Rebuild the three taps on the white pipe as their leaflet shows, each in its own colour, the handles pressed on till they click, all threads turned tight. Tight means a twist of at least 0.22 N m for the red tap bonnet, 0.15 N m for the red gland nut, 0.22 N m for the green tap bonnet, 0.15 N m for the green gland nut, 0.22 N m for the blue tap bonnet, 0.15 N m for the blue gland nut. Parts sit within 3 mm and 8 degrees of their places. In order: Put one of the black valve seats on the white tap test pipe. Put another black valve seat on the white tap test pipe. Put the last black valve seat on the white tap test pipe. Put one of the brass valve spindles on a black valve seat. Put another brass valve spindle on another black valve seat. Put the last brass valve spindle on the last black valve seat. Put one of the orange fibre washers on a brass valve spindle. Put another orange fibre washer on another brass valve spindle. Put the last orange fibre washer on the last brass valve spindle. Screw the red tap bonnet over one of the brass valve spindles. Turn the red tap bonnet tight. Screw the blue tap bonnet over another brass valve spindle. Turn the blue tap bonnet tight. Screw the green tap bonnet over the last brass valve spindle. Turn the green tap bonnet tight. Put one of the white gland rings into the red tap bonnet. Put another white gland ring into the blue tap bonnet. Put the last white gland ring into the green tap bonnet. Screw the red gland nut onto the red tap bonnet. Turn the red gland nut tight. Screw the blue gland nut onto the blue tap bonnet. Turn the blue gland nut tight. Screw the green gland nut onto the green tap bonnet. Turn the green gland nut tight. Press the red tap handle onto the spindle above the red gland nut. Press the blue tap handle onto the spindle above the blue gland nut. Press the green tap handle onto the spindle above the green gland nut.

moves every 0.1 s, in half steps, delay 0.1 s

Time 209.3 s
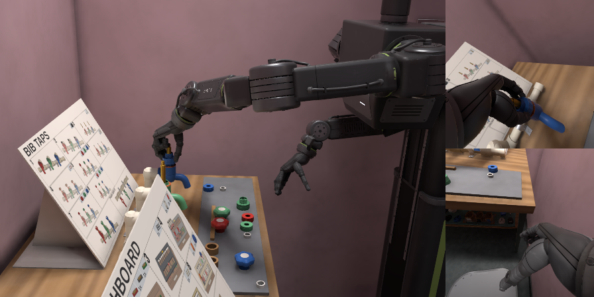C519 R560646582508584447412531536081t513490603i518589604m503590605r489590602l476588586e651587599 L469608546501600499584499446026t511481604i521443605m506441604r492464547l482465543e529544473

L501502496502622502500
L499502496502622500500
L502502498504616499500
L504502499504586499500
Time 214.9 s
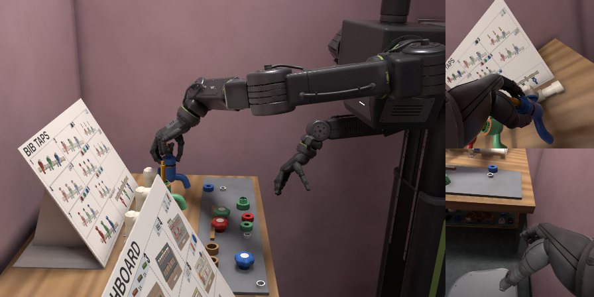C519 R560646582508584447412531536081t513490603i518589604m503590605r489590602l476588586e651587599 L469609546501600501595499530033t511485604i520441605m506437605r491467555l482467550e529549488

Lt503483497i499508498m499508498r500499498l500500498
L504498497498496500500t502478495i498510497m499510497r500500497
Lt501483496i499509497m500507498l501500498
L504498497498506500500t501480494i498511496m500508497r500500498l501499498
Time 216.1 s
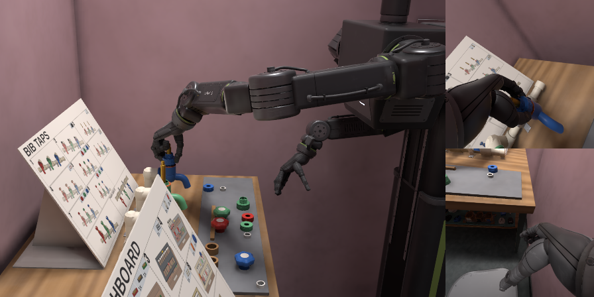C519 R560646582508584446412531536081t513490603i518589604m503590605r489590602l476588586e651587599 L469609546502600498587497451027t513481604i521442605m505440604r492466549l482466544e529548473

L495496497505630503500
L495498497504628501500r500499499l500499499
L498498498506620501500
L500498500506586501500
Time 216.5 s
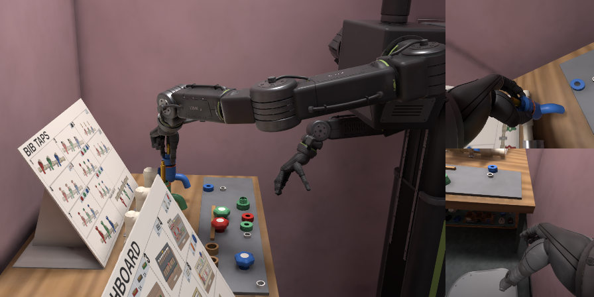C519 R561646582508584447412531536081t513490603i518589604m503590605r489590602l476588586e651587599 L469609546500600497533497406027t515481604i521442605m505441604r492465548l482465543e530554477

Lt497481495i498511497m500507498
Lt499494499i499503499m500502499
L500500500500496500500t500501500i500499500m500499500e497492496
L498498498500458500500t500501500i500499500m500499500
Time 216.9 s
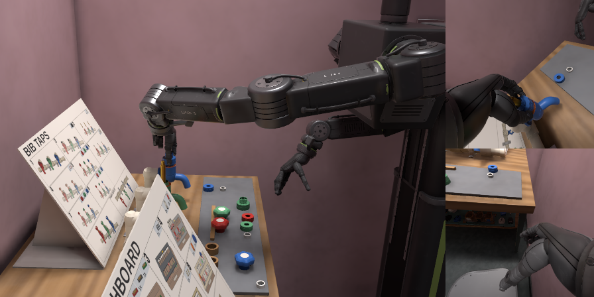C519 R560646582508584447412531536081t513490603i518589604m503590605r489590602l476588586e651587599 L469609546500600500496500400028t516482604i521441605m505441604r492465547l481465543e530554489

L498498498500420500500t499501500i500498500m500498500
L502498498500392500500t499502500i500498500m500497500
L508500498502382502500i500498500m500498500
L510500500504378501500m499500500e498466451
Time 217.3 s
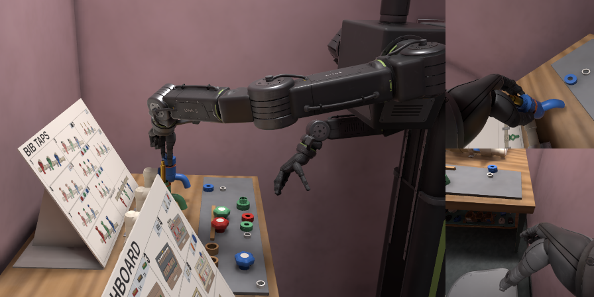C519 R560647582508584446412531536081t513490603i518589604m503590605r489590602l476588586e651587599 L468609545500600497530497405033t516484605i521438606m505439604r492465547l481465543e529552478

L509498502506372501500m500501500e500486482
L505496503506364501500t499500500i500499500r500500501l500501501
L500496502503356504500t498500500i499499500m501499501
L498496500501350504500t496496500i499505500r500502508l501502507e495502578
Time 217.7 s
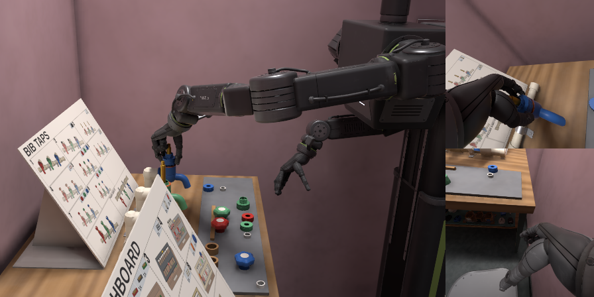C519 R560646582508584447412531536081t513490603i518589604m503590605r489590602l476588586e651587599 L469609545502600499585498447035t516485605i521437606m505438605r492465547l481465543e529548473

L500496500499348504500t497495500i499506500l501502507
L500494498499362504500t498495500i499506500e499492618
L502496500498404502500t500499500i499504500
Lt502491498i499505499m500505499
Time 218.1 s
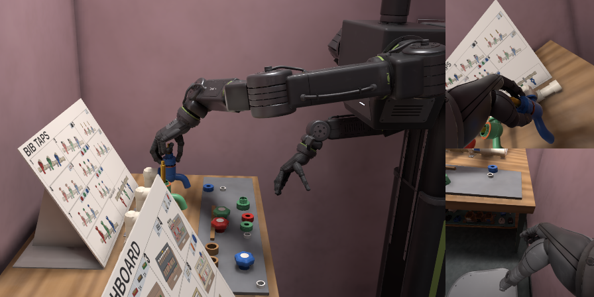C519 R560646582508584447412531536081t513490603i518589604m503590605r489590602l476588586e651587599 L469609546501600501597499525032t512484605i520441606m505437605r492467555l482467550e529549486

L504498497498480500500t504479495i499510497m500510497r500500498l500500498
Lt505469489i498515495m499514495l501500498
Lr500500497
Lt504471490i497515495l501500498
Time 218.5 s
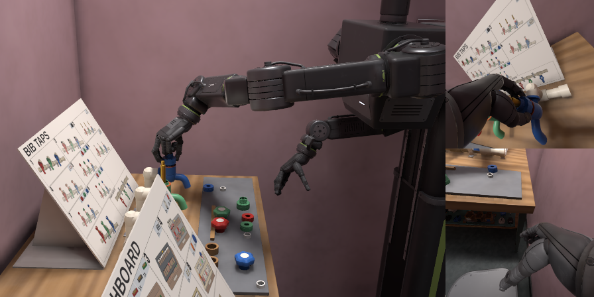C519 R560647582508584447412531536081t513490603i518589604m503590605r489590602l476588586e651587598 L469609546500600501589500546028t512482604i521442605m505440605r492467554l482467549e529548493

L501498496500532500500t504471490i497516495m500513496r500500498
L501500496500578500500r500500498l500500498
L501500496500618500500i498517495r500500498l500500498
L502500498500640500500r500500498
